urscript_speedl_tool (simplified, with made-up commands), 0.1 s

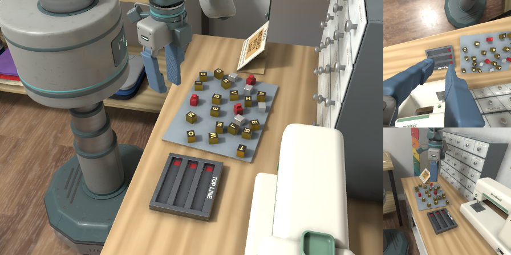R -52 529 685, 0 100 -1, 67 1 74, 29. Camera 1581, -2 70 71, 100 2 0

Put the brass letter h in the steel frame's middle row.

speedl(in_tool([-0.011, 0.057, 0.008, -0.01, 0.06, 0.22]), a=5)
rq_move(174)
